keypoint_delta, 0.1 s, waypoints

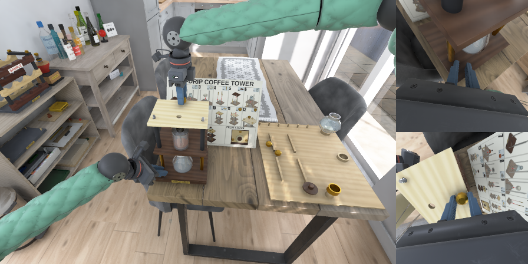R -54 362 593, 0 100 1, 20 -1 98, 27. L -136 609 467, 54 70 47, 65 0 -76, 16. Base. Camera 652, 0 66 75, 100 0 0

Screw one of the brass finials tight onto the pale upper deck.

R500500499487501516516500488 L502505501497502498497503498 B500501500
